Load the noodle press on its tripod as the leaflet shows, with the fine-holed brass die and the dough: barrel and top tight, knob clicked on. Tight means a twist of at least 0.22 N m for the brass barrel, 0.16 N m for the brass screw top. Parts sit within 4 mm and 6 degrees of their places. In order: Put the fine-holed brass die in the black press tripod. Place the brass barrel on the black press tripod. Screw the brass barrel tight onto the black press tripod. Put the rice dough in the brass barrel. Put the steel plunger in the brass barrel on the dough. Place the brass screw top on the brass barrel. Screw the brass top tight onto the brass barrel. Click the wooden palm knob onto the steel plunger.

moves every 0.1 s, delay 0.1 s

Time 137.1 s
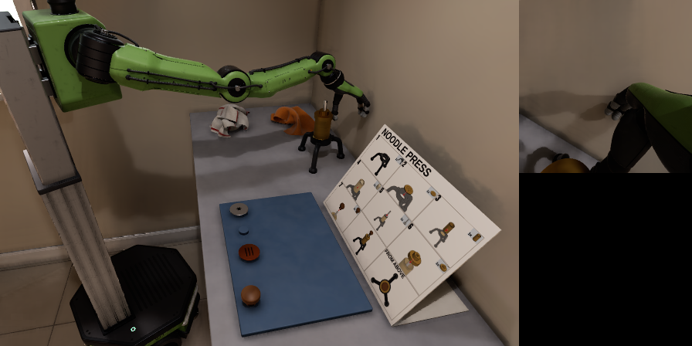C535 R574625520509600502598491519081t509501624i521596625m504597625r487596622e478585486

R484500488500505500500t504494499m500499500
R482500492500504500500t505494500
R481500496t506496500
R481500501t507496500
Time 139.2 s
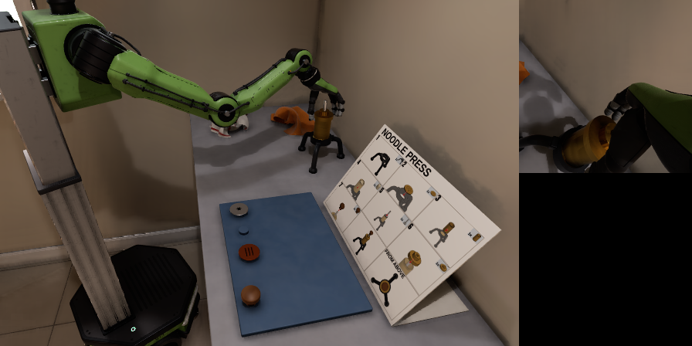C535 R553626522507598484591500542081t515499624i521595625m504595625r487595622e470605484

Rt500504500i500495500m500495500r500496500
Rt500504500i500495500m500495500r500496500
Rt500504500i500495500m500495500r500496500
Rt500504500i500495500m500495500r500495500
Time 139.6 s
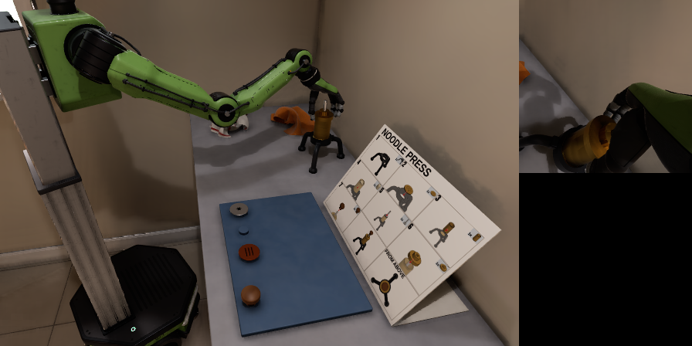C535 R553626522507598484591500542068t515505624i521588625m504588625r487590622e470605484

Rt500504500i500495500m500495500
Rt500499500i501500500m500499500r500495500
Rt500508500i500496500m500498500r500494500
Rt501518499i500491500m500496499
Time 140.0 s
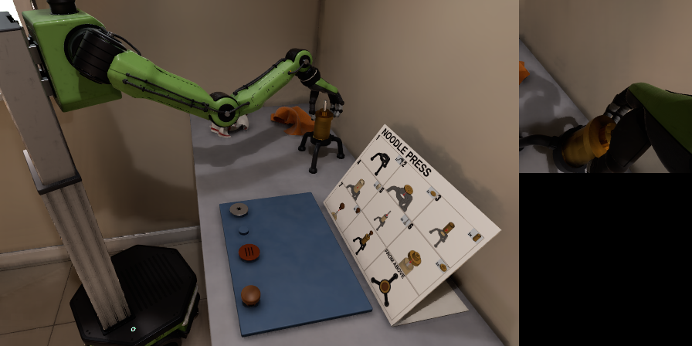C535 R554626522507598484591500542062t515507624i521584625m504584626r488584622e470604484

Rt501525497i500487499m500493499
Rt501523497
Rt501524497i499485499m500491499r500498500
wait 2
R500499500501501501500
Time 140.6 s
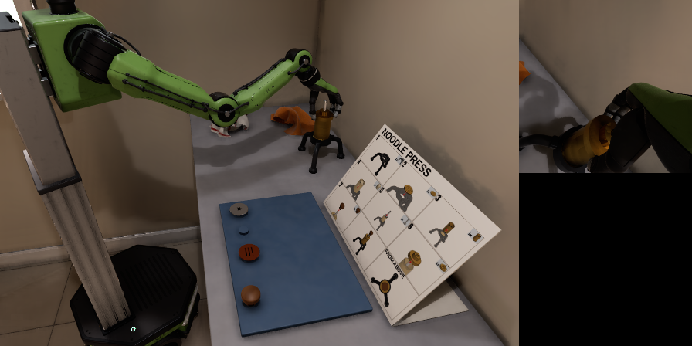C535 R553626522507598484591500542059t515510625i521583626m503584626r488578622e470605484

R501499500504506502500
R501499499507511503500
R501499498509514503500
R501499497509515502500
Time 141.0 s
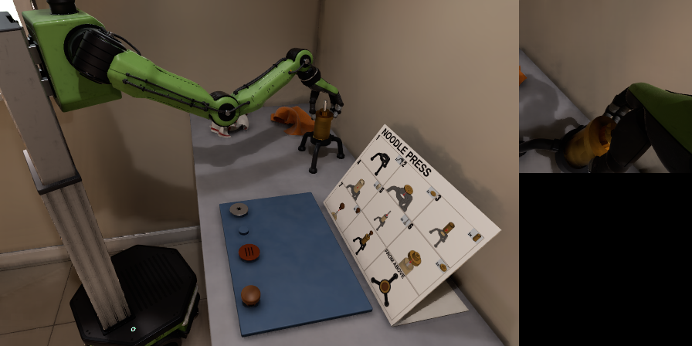C535 R553626523504599489594500534059t513509624i521583626m504583626r488578622e470604484

R501499496509515502500t505524497i499487498m501492498
R501499496509515502500
R501499496510515501500
R500499496510515500500
